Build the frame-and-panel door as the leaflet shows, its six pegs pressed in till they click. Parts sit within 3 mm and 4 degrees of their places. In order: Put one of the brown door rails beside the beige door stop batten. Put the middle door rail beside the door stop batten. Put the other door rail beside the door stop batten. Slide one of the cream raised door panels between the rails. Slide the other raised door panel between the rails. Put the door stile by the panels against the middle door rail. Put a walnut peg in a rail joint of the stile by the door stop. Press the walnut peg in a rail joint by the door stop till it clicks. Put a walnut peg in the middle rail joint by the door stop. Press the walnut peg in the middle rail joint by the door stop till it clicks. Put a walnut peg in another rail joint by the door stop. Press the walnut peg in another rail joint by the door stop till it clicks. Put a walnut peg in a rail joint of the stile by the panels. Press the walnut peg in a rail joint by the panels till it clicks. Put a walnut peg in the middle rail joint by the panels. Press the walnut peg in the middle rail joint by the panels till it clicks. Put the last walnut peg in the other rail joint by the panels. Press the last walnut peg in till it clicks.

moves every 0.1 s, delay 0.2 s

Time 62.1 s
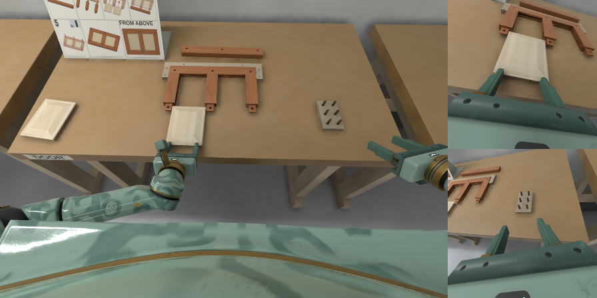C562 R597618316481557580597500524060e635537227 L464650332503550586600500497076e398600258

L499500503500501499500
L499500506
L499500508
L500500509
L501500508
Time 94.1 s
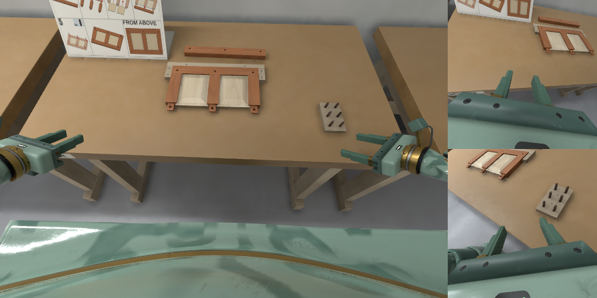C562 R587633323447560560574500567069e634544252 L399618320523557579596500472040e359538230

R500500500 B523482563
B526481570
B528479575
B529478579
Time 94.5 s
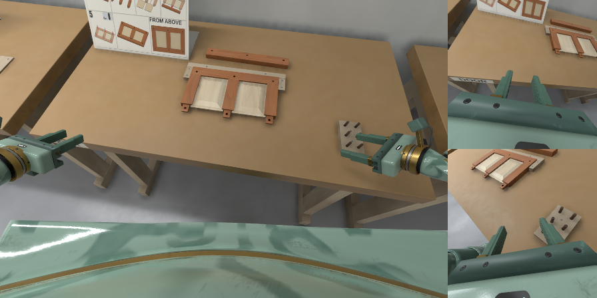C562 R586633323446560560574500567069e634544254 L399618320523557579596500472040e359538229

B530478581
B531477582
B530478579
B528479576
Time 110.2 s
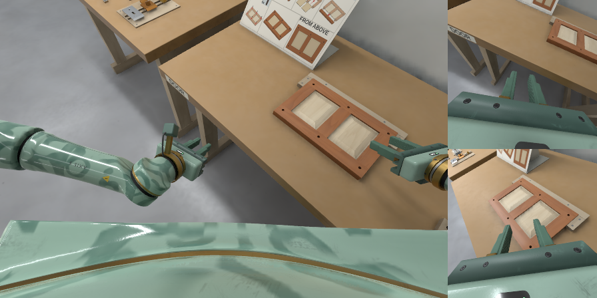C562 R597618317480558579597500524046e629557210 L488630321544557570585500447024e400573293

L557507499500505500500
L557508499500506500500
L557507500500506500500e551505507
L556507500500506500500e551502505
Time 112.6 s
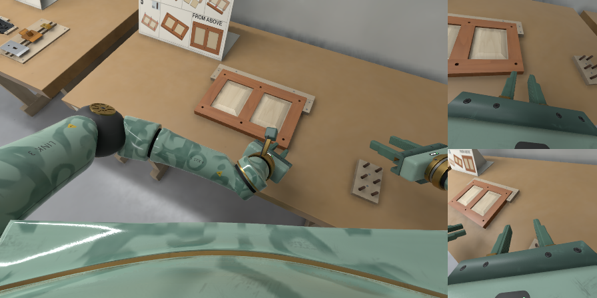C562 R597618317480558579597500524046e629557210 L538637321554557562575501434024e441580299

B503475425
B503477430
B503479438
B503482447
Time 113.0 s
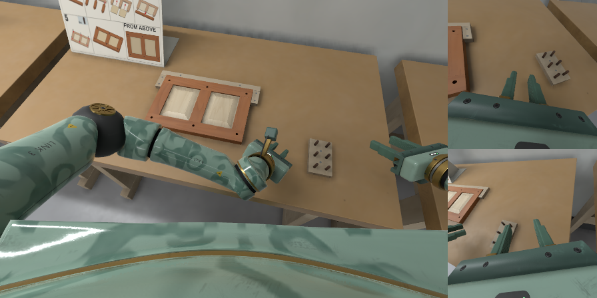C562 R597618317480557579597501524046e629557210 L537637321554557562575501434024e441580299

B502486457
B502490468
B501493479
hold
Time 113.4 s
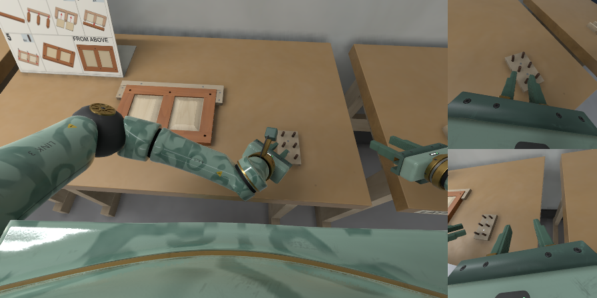C562 R597618317480557579597501524046e629557210 L537637321554557562575501434024e441580299

hold
hold
hold
hold
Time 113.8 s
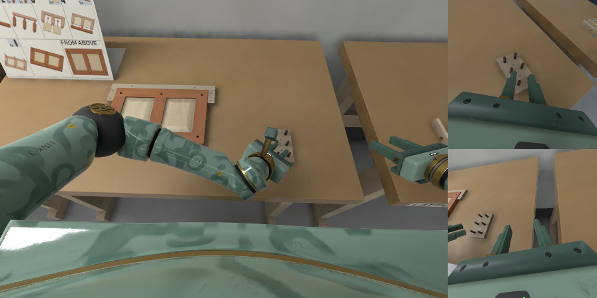C562 R597618317480557579597500524046e629557210 L538637321554557562575501434024e442580299

hold
L502508503
L504516507
L504519506
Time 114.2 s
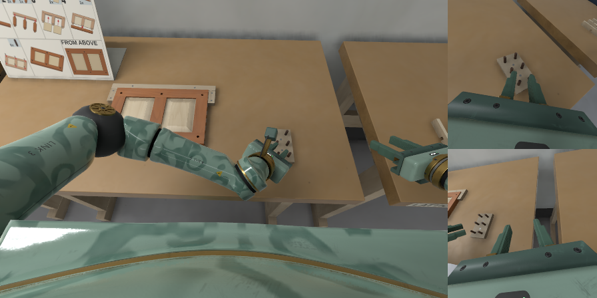C562 R597618317480557579597500524046e629557210 L538638322554557562575501434024e442580299

L502516503
L500510501
hold
hold
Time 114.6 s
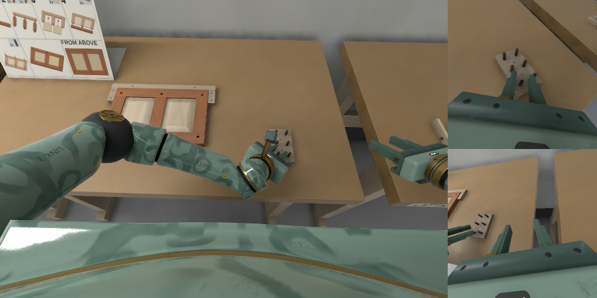C562 R597618317480557579597500524046e629557210 L539645324554557562575501434024e445582297

L500499500499500500476
hold
hold
hold
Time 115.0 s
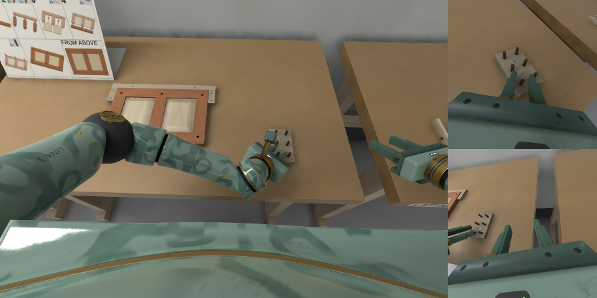C562 R597618317480558579597500524046e629557210 L539645324554557562575500434007e444582297

hold
hold
L499491499
L499482500
L498476501
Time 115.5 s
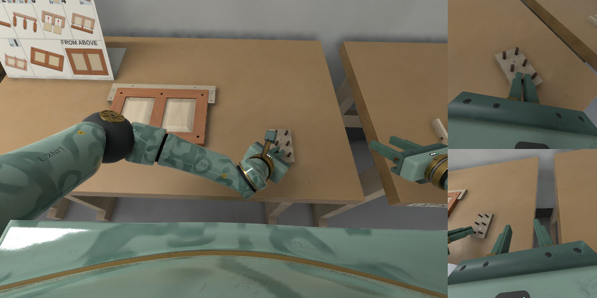C562 R597618317480557579597500524046e629557210 L539644324554558562575500434007e444582297

L496476502501499499500
L484481506501497500500
L470488512500494500500
L456495518500491500500
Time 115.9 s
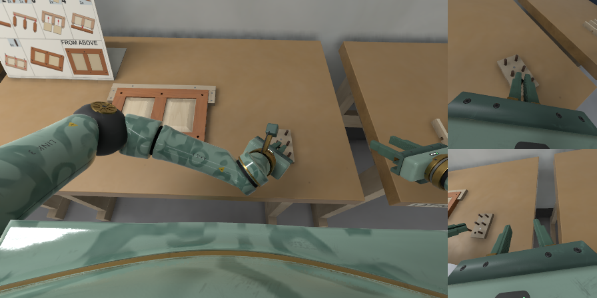C562 R597618317480557579597500524046e629557210 L537635324554557562576500435007e440578300

L448499521500490500500
L444501521500489500500e460494499
L445502521500489500500
L445502522500489500500
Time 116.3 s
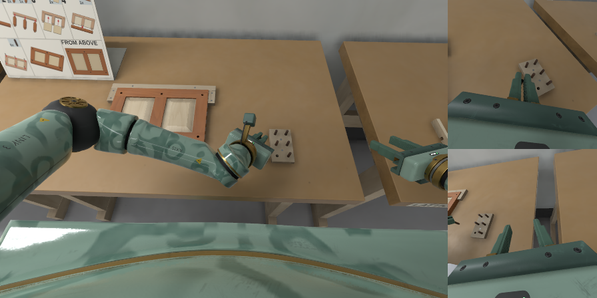C562 R597618317480557579597500524046e629557210 L519633331545557568583500445007e424576300

L445502522500490500500
L444501522501489500500
L444501522501489500500
L445501522500489500500
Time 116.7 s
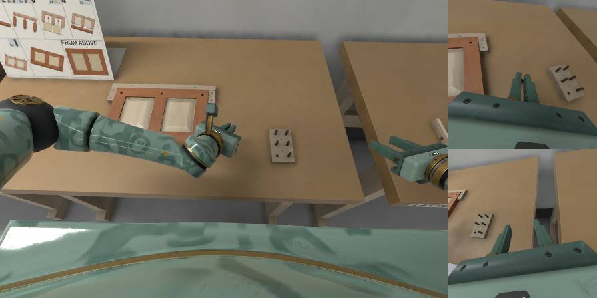C562 R597618317480557579597500524046e629557210 L496634340535557574591500458007e408574297

L445501522500489500500e472487491
L444502522500489501500
L444502521500489501500
L445501522500489500500
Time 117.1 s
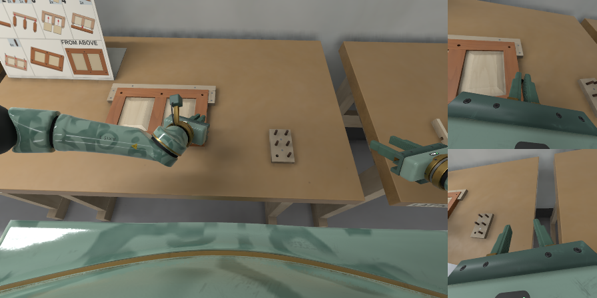C562 R597618317480557579597500524046e629557210 L473635349523557579596500473007e396569293

L445501522500489500500
L445502521500490500500
L444502521500490500500
L444501521500489500500e487489494
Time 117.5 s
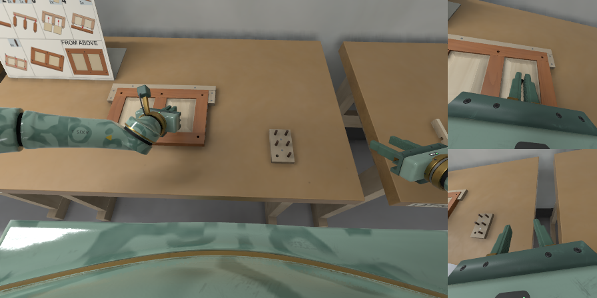C562 R597618317480557579597500524046e629557210 L449635358510557582599500488007e387565288

L444501521500489501500
L445501521500489501500
L446501521500489500500
L445501521500489500500
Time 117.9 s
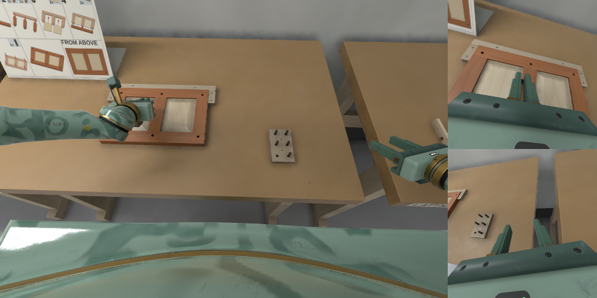C562 R597618317480558579597500524046e629557210 L426636367498557582600500503007e382561285

L448501519500490500500
L467500512500494500500
L488499504
L499499500
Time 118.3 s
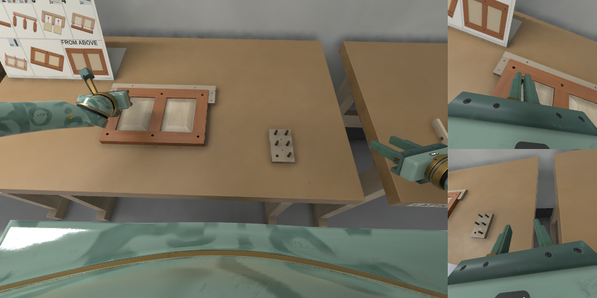C562 R597618317480558579597500524046e629557210 L404636375486557581598500517007e381560284

hold
hold
hold
hold
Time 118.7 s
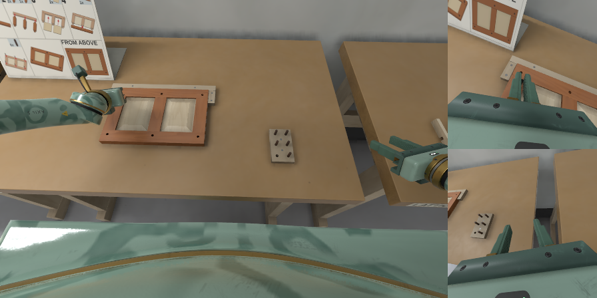C562 R597618317480558579597500524046e629557210 L403636376485557581598500518007e381560284

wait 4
L498499508
L497500515
L496501520
L496504520
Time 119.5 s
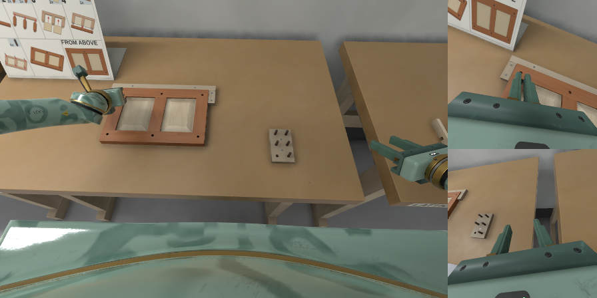C562 R597618317480557579597500524046e629557210 L403636378485557581598500518007e382560285

L497504517
L498504511
L499504505
L499504501
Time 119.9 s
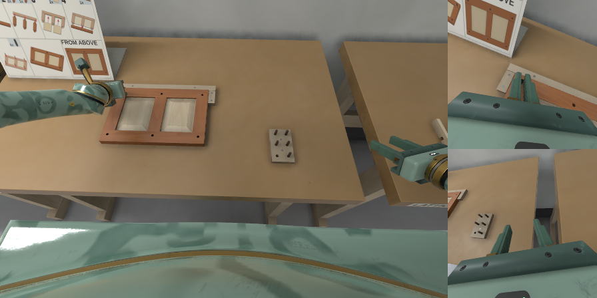C562 R597618317480558579597500524046e629557210 L401638385486557581598500518007e387562289

L500504500
L500504500
L500504500
L500503499
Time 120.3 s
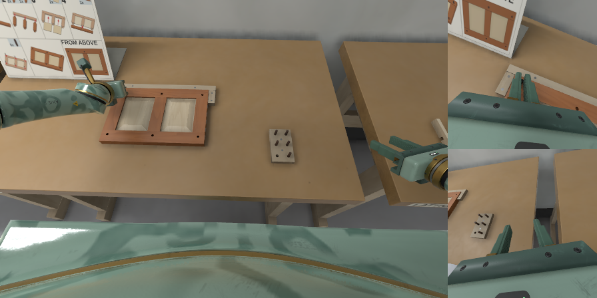C562 R597618317480558579597500524046e629557210 L401640386486557581598500518007e388563290

L500502499
hold
hold
hold
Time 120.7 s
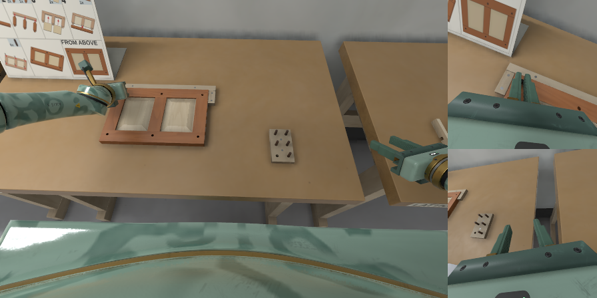C562 R597618317480558579597500524046e629557210 L401641386485557581598500518007e389564290

L500505500
L500510499
L500513499
L500512498
L500508498
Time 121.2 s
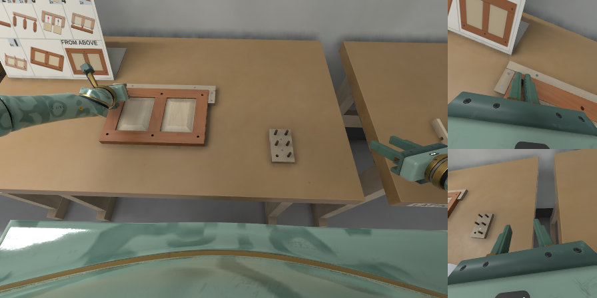C562 R597618317480558579597500524046e629557210 L401644386486557581598500518007e390566290

L500507498
L500502499
L499498500
L499497500
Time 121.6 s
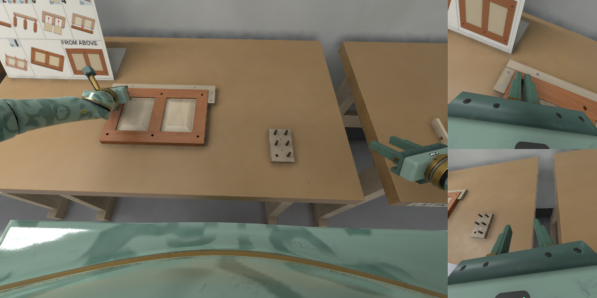C562 R597618317480557579597500524046e629557210 L401645386485556581598500518007e390567290

hold
hold
hold
L500499500500499501510
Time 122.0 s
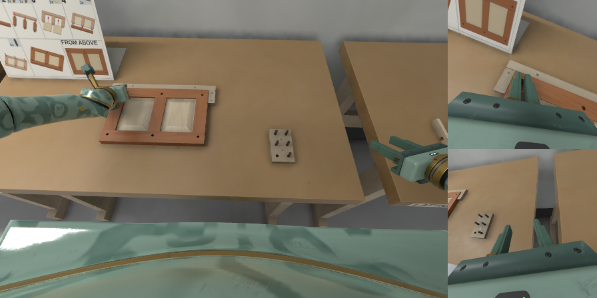C562 R597618317480557579597500524046e629557210 L401644386486557581598500518007e390566290

hold
L500500499500500500500
L500500499
L500499499
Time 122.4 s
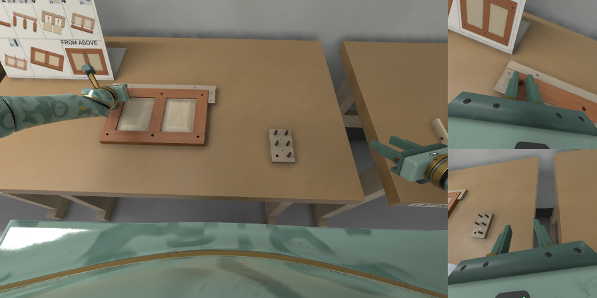C562 R597618317480558579597500524046e629557210 L401644386485557581598500518017e390566290

L500494500
L500490499e496490501
L500490499
L500492499
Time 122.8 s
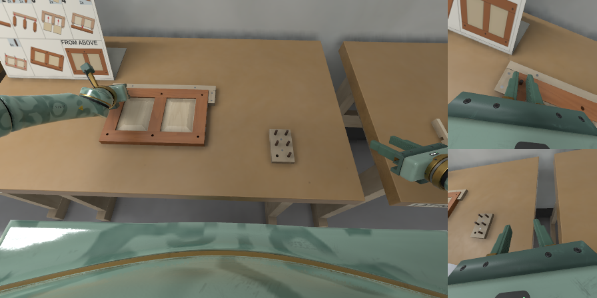C562 R597618317480558579597500524046e629557210 L401642386485557581598500518017e389564290

hold
hold
hold
L501500500500500500483
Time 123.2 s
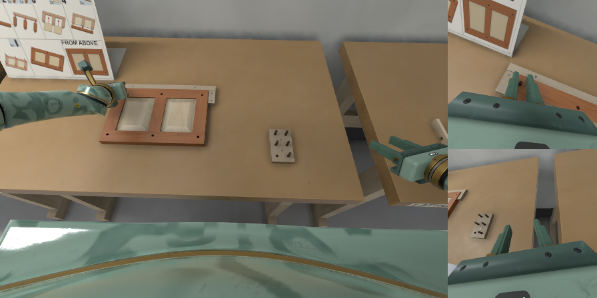C562 R597618317480557579597500524046e629557210 L401640386485557581598500518017e388563290

hold
hold
L499499500
L499501500
L500504500
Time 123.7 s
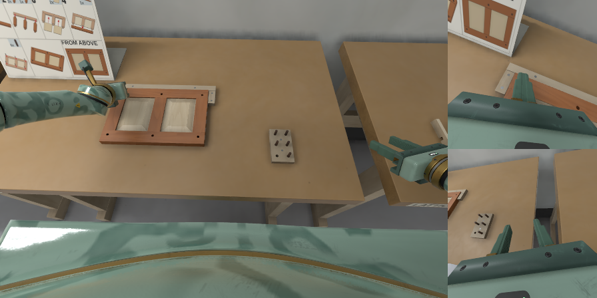C562 R597618317480558579597500524046e629557210 L401640386485557581598500518000e388563290

L501508499
L501510498
L500511497
L500513496
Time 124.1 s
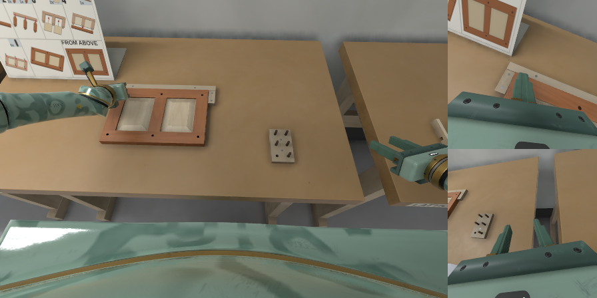C562 R597618317480558579597500524046e629557210 L401642386485557581598500518000e389565290

L499514497
hold
L499508499
L499498500
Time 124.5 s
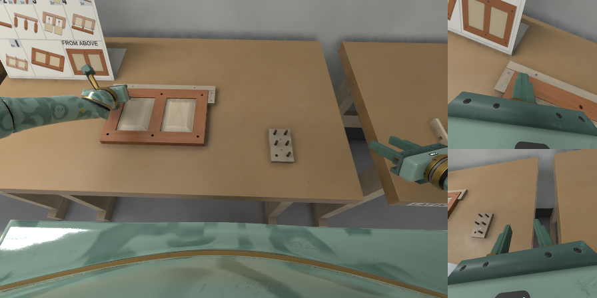C562 R597618317480557579597500524046e629557211 L401643386484555582598500519000e389566290

L499494501
L499493502
hold
hold
